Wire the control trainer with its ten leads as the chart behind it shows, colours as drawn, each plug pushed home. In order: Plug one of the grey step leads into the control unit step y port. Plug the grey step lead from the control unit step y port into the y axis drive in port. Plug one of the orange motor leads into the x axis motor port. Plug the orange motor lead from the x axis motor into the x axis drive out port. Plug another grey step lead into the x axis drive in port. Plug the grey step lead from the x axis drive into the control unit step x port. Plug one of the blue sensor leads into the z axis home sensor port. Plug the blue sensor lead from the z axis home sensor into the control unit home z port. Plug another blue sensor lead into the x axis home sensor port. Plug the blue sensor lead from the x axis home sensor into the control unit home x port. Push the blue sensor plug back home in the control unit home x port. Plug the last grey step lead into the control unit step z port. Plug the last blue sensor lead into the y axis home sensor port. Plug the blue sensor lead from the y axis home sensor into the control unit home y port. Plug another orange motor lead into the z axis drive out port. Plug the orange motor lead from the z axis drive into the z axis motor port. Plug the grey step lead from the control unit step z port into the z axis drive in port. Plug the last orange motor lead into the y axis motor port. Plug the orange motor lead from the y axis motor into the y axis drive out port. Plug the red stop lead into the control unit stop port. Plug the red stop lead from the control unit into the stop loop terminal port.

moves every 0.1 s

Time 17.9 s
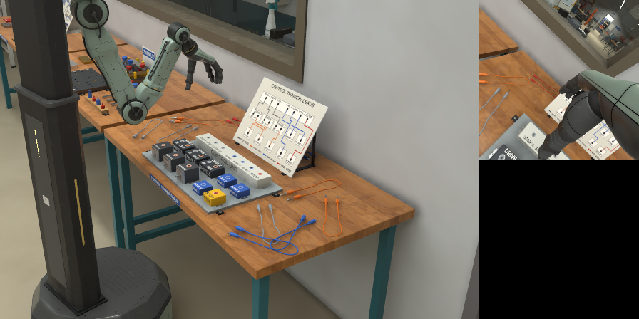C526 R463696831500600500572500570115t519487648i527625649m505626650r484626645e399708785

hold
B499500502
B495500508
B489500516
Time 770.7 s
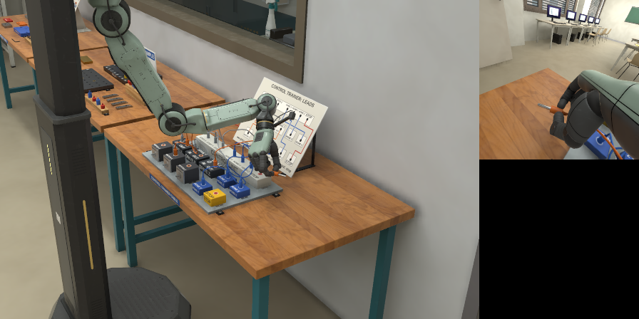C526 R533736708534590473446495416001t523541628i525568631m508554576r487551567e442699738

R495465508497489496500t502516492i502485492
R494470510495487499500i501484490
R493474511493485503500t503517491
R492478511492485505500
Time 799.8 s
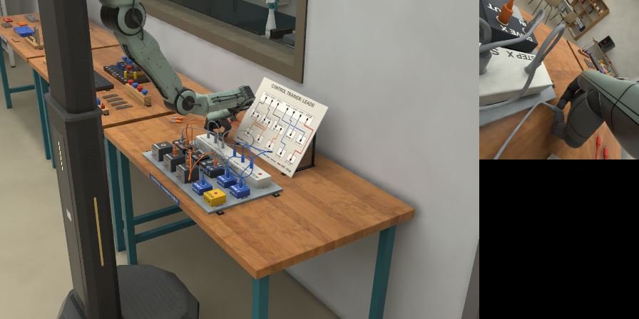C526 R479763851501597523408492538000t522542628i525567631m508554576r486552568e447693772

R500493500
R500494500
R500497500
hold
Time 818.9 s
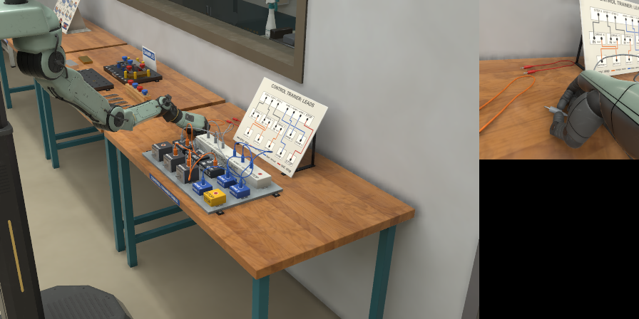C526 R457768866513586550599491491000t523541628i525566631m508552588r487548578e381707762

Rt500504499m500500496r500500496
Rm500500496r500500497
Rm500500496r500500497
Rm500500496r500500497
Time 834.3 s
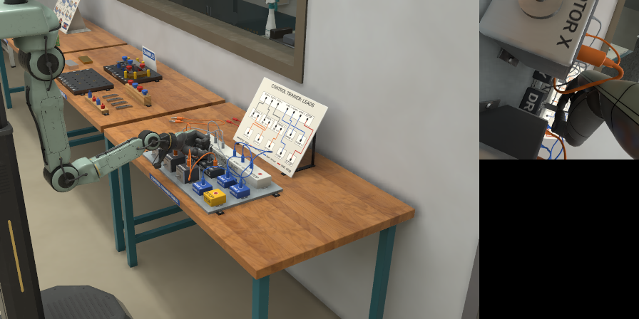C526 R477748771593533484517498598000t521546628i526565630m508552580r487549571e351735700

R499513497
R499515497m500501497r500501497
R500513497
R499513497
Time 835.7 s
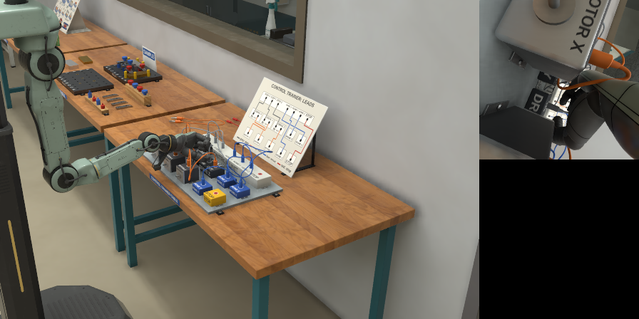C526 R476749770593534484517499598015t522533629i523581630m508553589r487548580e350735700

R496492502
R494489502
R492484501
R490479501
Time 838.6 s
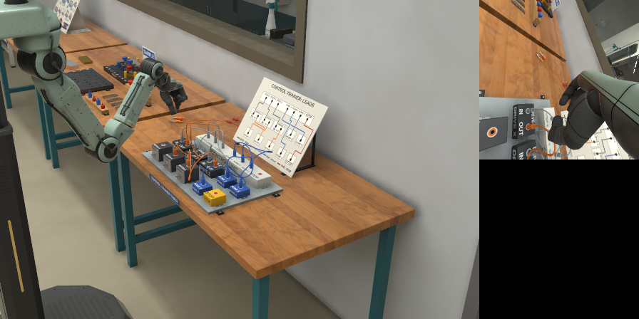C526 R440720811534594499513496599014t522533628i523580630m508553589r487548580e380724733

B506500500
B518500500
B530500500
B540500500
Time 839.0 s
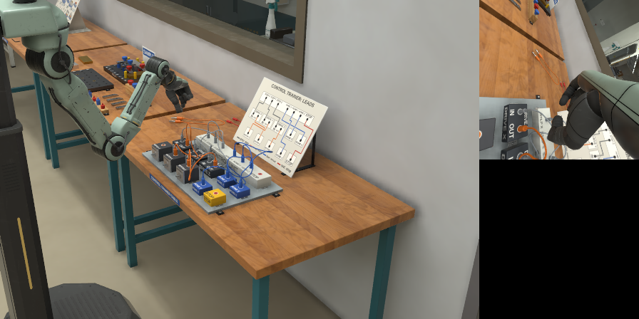C526 R448720816535594499513496599014t522533628i523580630m508553589r487548580e386724737

B548500500
B553500500
B554500500
B553500500
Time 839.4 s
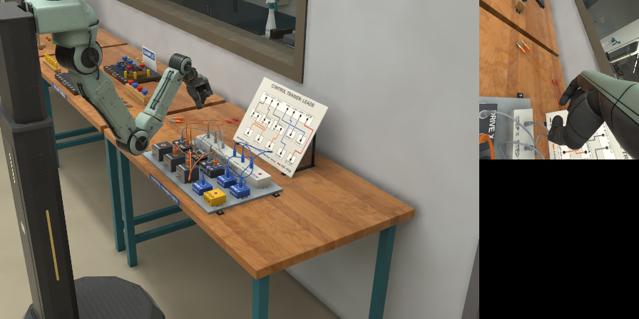C526 R468720828534594499513496599014t522533628i523580630m508553589r487548580e405724749

B549500500
B542500500
B532500500
R498498499500500500500 B520500500
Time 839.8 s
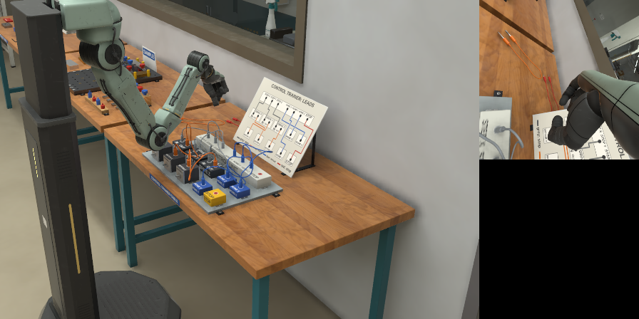C526 R481720837534594499513497599014t522533628i523580630m508553589r487548580e420724759

B508500500
hold
hold
hold
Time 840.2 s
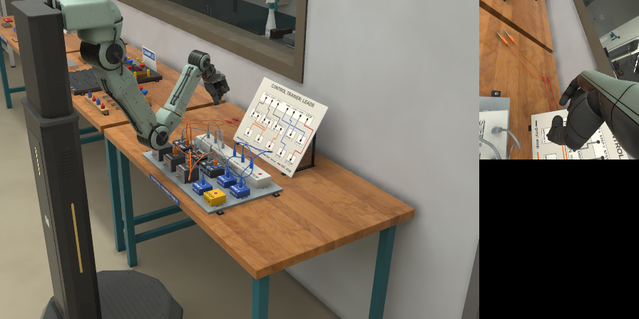C526 R482720837534594499513496599014t522533628i523580630m508553589r487548580e422724760

hold
R498501504500500501500
R494500508501500503500
R489501515501499506500
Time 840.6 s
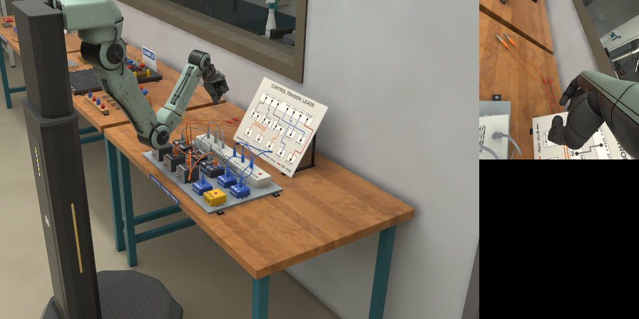C526 R481720840531595500513496599014t522533628i523580630m508553589r487548580e422724761

R486503523502499509500
R481505531503499513500
R476507537503499516500
R474508540503499517500
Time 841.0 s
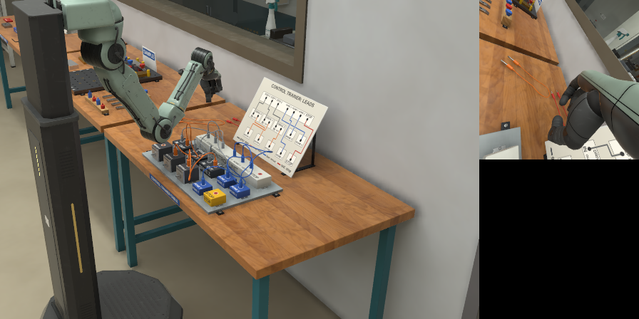C526 R472723852514599502512496599014t522533628i523580630m508553589r487548580e424720767

R473510541504499517500
R473513541504499517500
R473515541504498517500
R473518540505498517500
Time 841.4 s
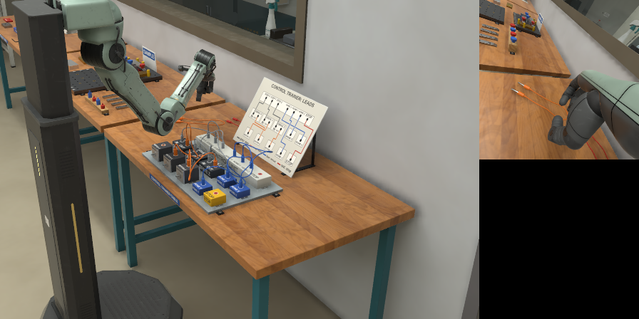C526 R457729873485599507510495599014t522533628i523580630m508553589r487548580e425716775

R474522539505499517500
R476527537504500517500
R478531534504500515500
R481536529504500513500
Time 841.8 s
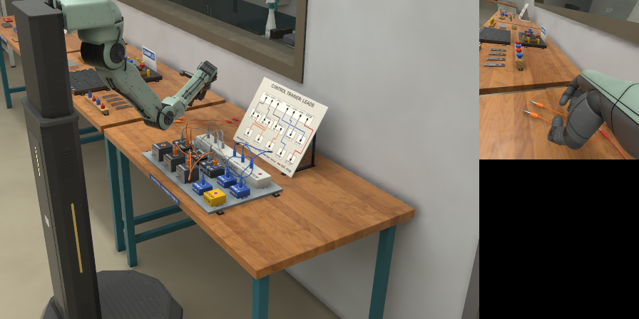C526 R447739887464593510511494599014t522533628i523580630m508553589r487548580e425712780

R485538523504500512500
R488536517503500509500
R493531511503500505500
R496522506502500503500
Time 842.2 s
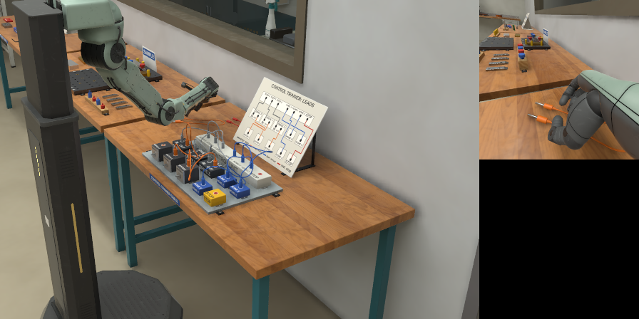C526 R440754895451586512510492599014t522533628i523580630m508553589r487548580e426709784

R499514502
R500506501
R500503500
hold
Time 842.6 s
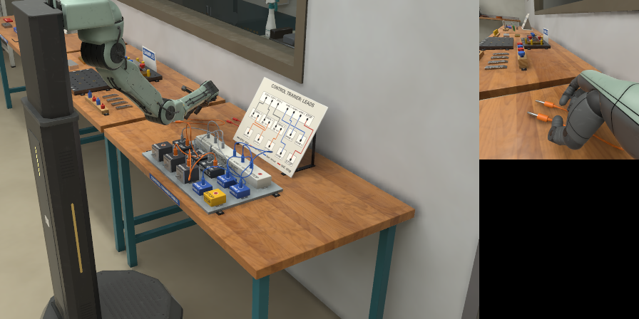C526 R440758896450586513511492599014t522533628i523580630m508553589r487548580e426709784

hold
hold
R498502500t500502500i500497500
R494506500i500497499r500500499
R489510501t501500500i500499500
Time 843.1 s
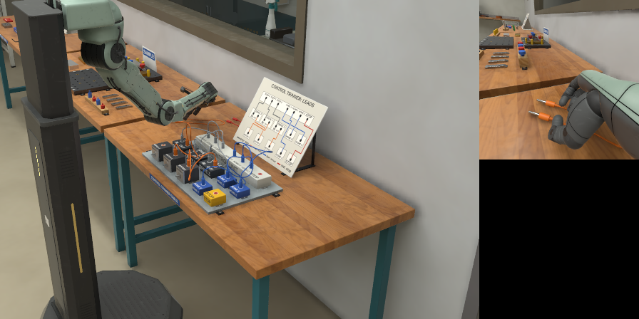C526 R439759896450586513511491599011t522534629i523578630m508553589r487548580e425709784

R487513501t501500500i500499500
R487514501t501504499i501496499m500500498r500500498
R488513501t499500500i500500501m500500501r500500501
R493511501t499500500i500501500m500500501r500500501
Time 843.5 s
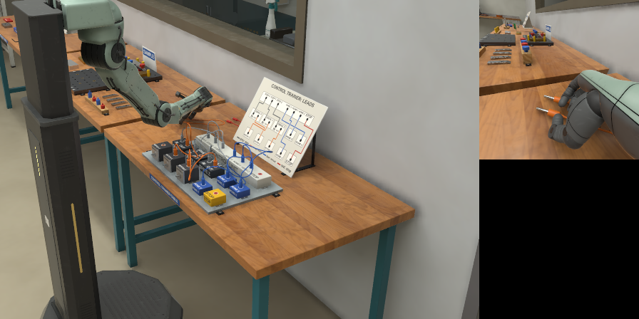C526 R433766896450586513511492599009t522536628i524576630m508553589r487548579e423711784

R497509500
R499506498
R499505496
R499506495i499500501
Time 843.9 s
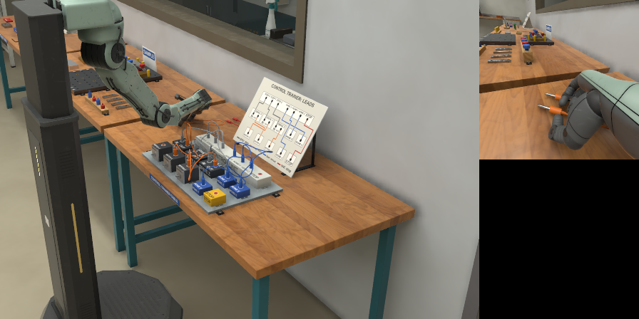C526 R432767896450586514511490599010t522535628i524577630m508553590r487548580e422712783

R499507494
R499507494499500500500
R499506496
R499505498
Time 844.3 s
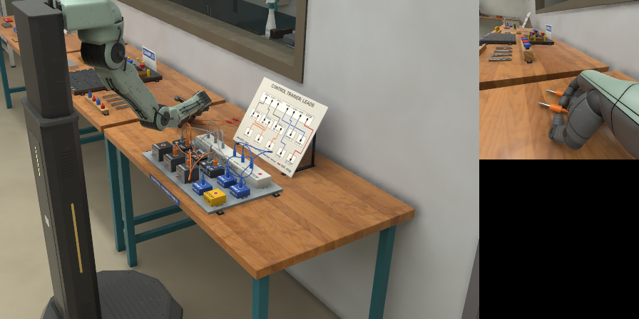C526 R432768894450586514511490599009t522536627i523577631m508553589r487548580e421713781

hold
Rt500499502
hold
Rt499500502i500498500
Rt500503501i501495500
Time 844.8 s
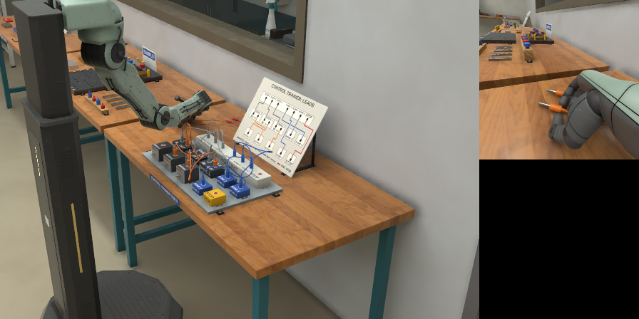C526 R433768894450586513511491599009t523537628i523577631m508553589r487548580e421713781

Ri501495500
Ri501495500
R499503500t499502501i500495500
Ri500495500
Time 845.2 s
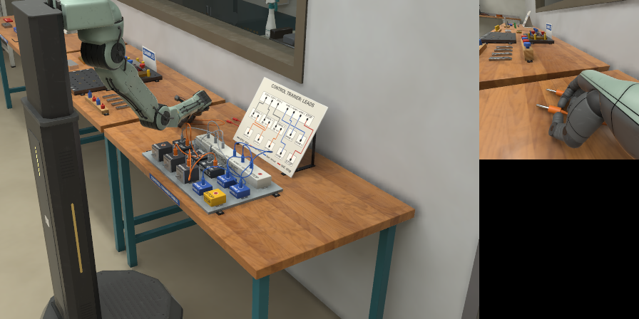C526 R432768894450586513511491599003t523540628i524571631m508553589r487548580e421713781

Rt499497501i500499500
Rt499499499i500498498m500500499r500500499
Rt500501499i501497497m500500496r500500496
hold
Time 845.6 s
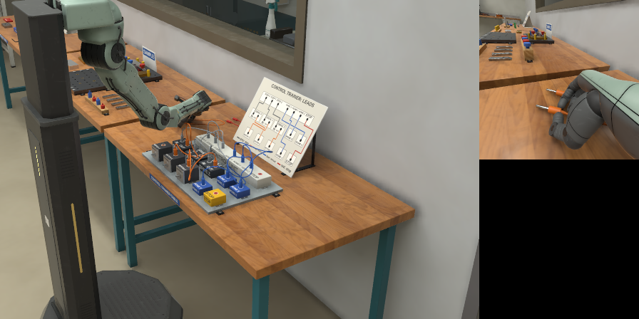C526 R432769894450586513511491599002t523540627i524569630m508553588r487549578e421713781

Rt499502500i500496499m500500496r500500496
Rm500500496r500500497
Rm500500496r500500497
Rt500504500i501496499m500500496r500501497
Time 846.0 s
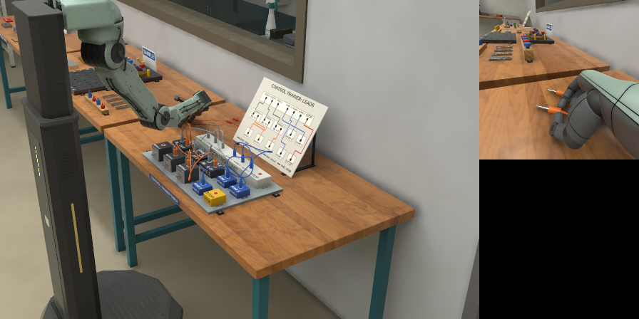C526 R432769894450586513511491599002t523540627i524568630m508553582r487549573e421713781

R500501499t500507498i501493497m500500496r500501497
R500499500t501510496i502490495r500501497
R500497500m500501497r500501497
R500494500t501509497i502491496m500501497
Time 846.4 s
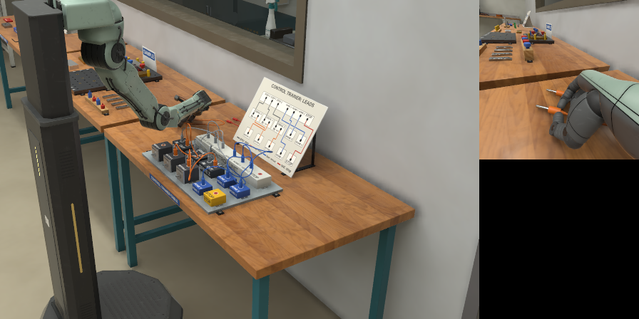C526 R432768894450586513511491599001t523540628i525568630m508553578r487550569e421713781

R500491499t500506498i501494498r500501498
R500490499t500505498i500496498r500501499
R500490500
R500491500
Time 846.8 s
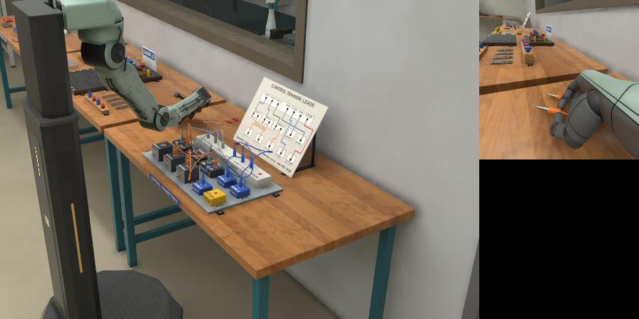C526 R432764894450586513511491599001t523540628i524568631m508554576r487551568e421714780

R500492500i501495498
R500494500
hold
R500498500
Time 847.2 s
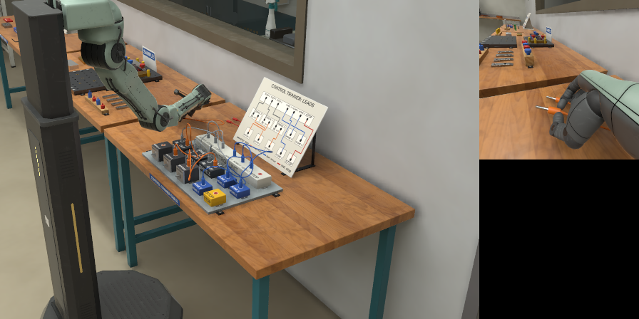C526 R432761894450586513511491599001t523540628i525568631m508554576r487551568e421714780

hold
hold
hold
R499497500501500499500
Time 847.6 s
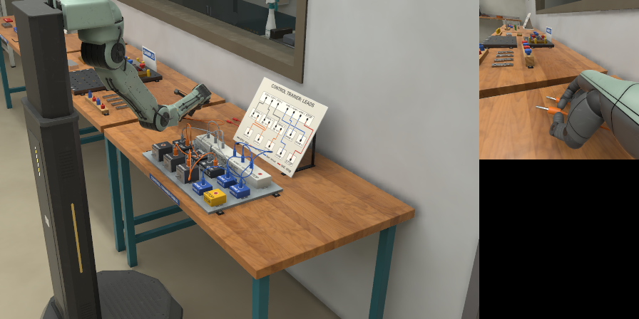C526 R432761894450586513511491599001t523540628i525568631m508554576r487551568e421714780

R499494500502500499500
R498488500504500498500
R497482500505499497500
R495475500506499496500
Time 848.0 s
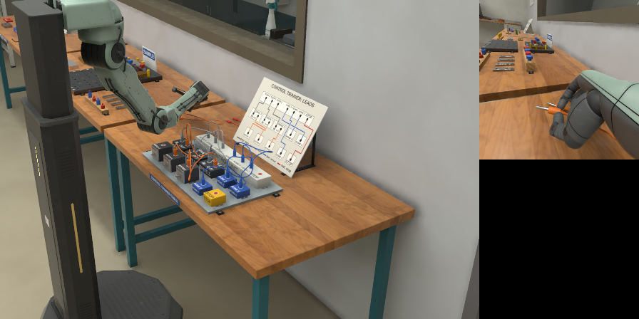C526 R431755894454587518510484598001t523540628i525568631m508554576r487551568e419716778

R494469501507499496500
R493463502508498495500t501506497
R492457503509497494500t501507497i501494497
R491453504509497493500t501508496i501493496
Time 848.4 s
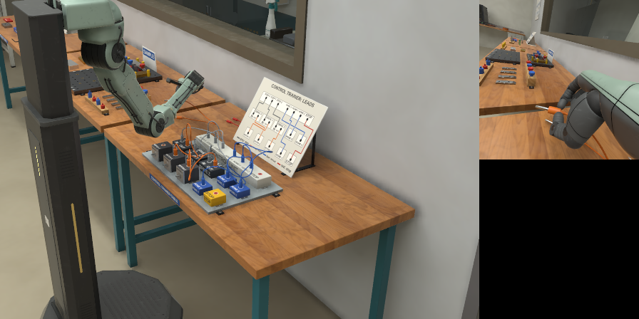C526 R428737895461587529505471596001t523540628i524568631m508554576r487551568e417718776

R491449505509497493500t501509496i501492496
R492447506508497494500t502510495i502491495
R493448507507498494500t502511495i502490495
R494448507506498494500t501510496i501492496
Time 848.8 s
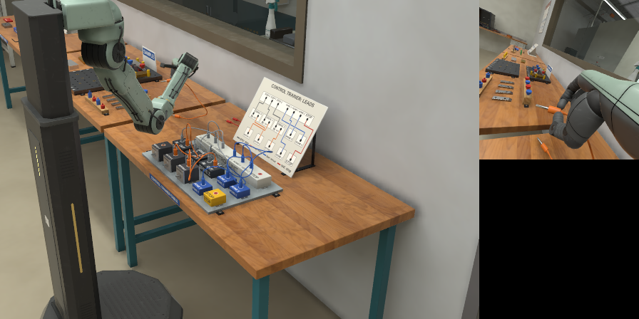C526 R425714898469587538498460591001t523541628i525568631m508554576r487551568e416717779

R496447507505498494500t501506497i501495497m500500499r500501499
R498447507505498494500t501505498i501496498
R498447507505499495500
R499447505504500495500t500505498
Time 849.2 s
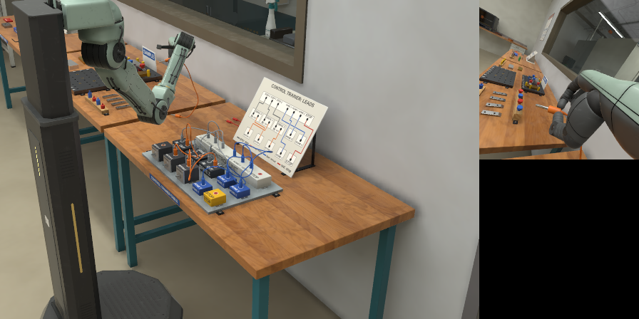C526 R425694901475587543493454588001t524541628i525568631m508554575r487552567e418710787

R500447504504500495500
R501446504505500495500
R502447503505501495500
R502450502505501495500
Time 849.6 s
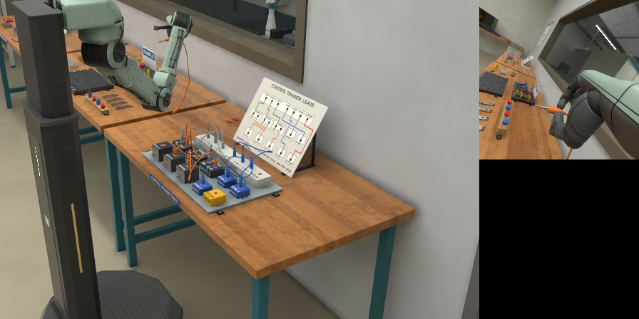C526 R425667903483585550490448585001t523540628i525568631m508554575r487552567e421700796

R501453501504501495500
R500459501504501496500
R500465501504500497500
R500473500503500498500
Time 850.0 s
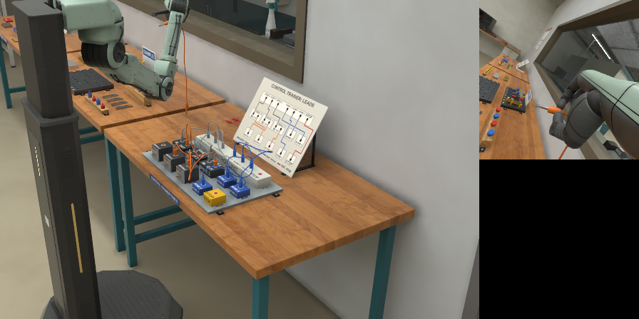C526 R426650904488582555487444582001t523540628i525568631m508554575r487552567e423692803

R500478500502501499500
R500486500502500499500
R500491500
hold
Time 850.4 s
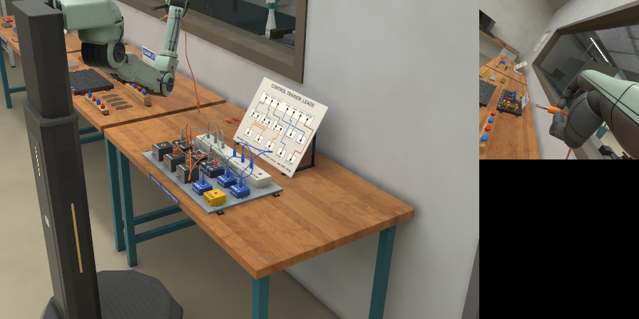C526 R426644904489581557487442580001t523540628i525568631m508554575r487552567e424688805

R500498500
hold
R500500500
hold
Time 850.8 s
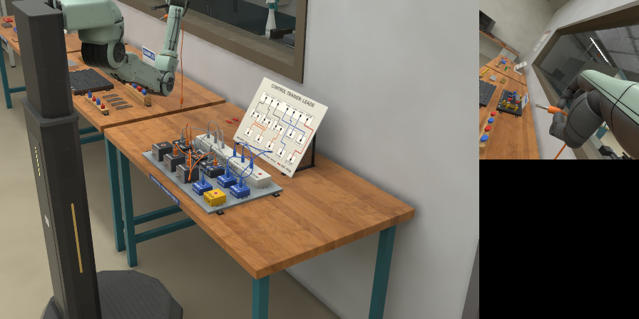C526 R426644904489581557487442580001t523540628i525568631m508554575r487552567e424688805

hold
hold
hold
hold
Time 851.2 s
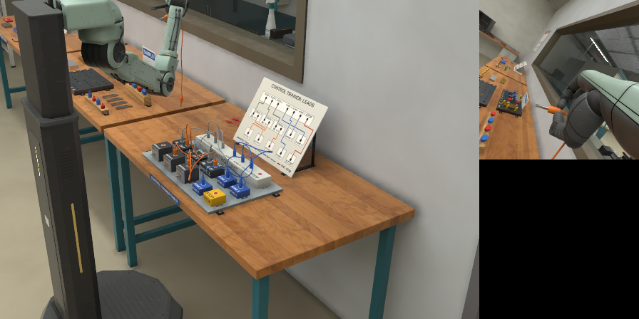C526 R426644904489581557487442580001t523540628i525568631m508554575r487552567e424688805

hold
hold
hold
hold
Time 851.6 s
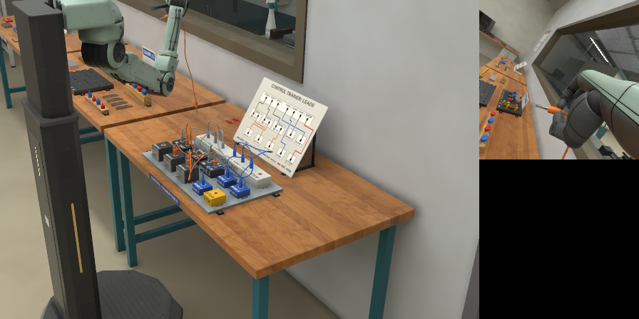C526 R426644904489581557487442580001t523540628i525568631m508554575r487552567e424688805

hold
hold
hold
Rt501506497
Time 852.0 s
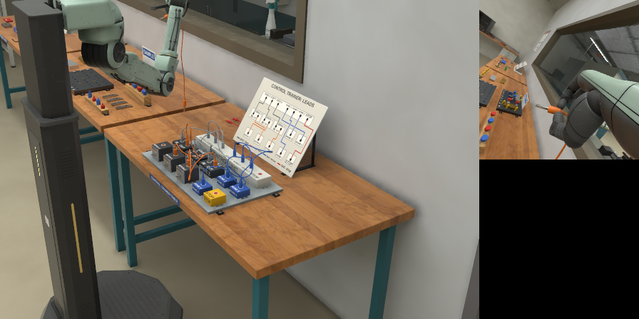C526 R426644904489581557487442580001t523540628i525568631m508554575r487552567e424688805

hold
hold
hold
hold
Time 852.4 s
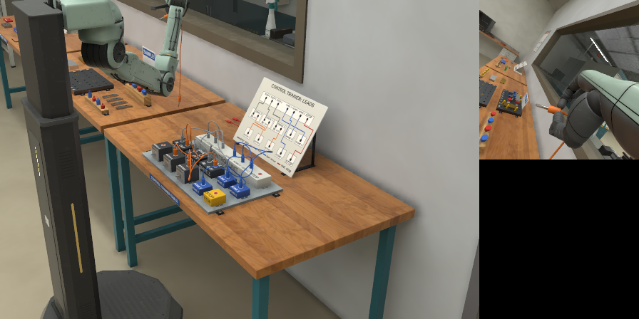C526 R426644904489581557487442580001t523541628i525568631m508554575r487552567e424688805

hold
hold
hold
hold
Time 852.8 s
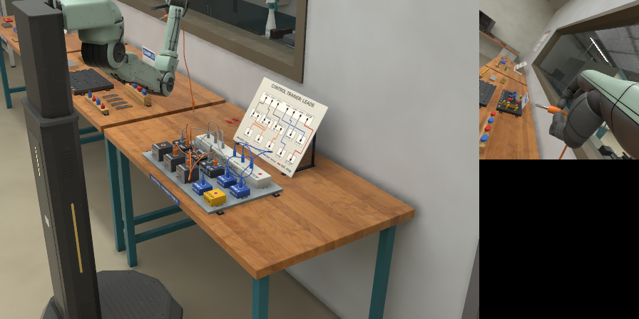C526 R426644904489581557487442580001t523541628i525568631m508554575r487552567e424688805

hold
hold
hold
hold
